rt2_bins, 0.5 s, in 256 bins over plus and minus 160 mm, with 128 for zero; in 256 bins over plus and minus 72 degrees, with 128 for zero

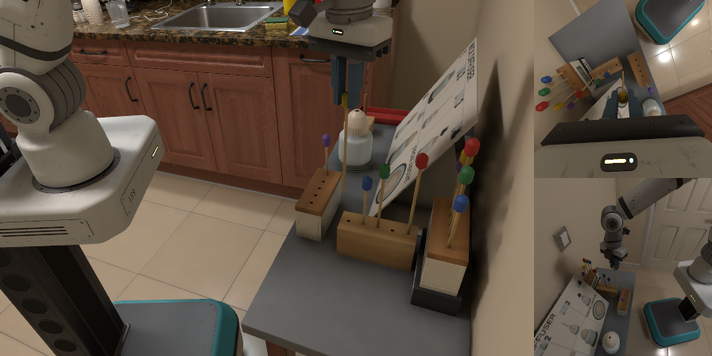R 572 -38 1086, 1 0 -100, -73 69 0, 16. Base. Camera 494 -582 1342, -9 80 -59, 99 4 -9

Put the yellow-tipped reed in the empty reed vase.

0 124 145 117 128 128 158 255 128 128 128
